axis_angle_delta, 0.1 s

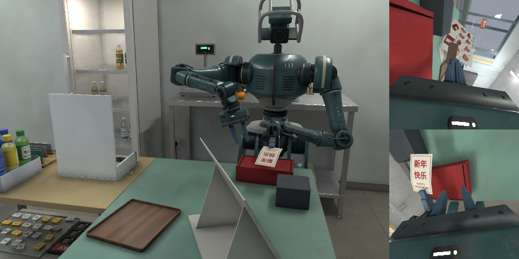R 460 -84 166, -2 33 -94, 3 -94 -33, 34. L 447 33 140, 99 2 -17, 17 -4 99, 0. Base. Camera 1738 147 559, -91 -31 -26, -32 95 -1

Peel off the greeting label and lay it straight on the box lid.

right position: 0.0 0.0 0.0; rotation: 0.65 -0.53 -0.55 0.1
left position: -3.4 -3.5 -0.8; rotation: 0.00 0.00 1.00 11.5; gripper: 0.0
base: 0.0 0.0 0.0
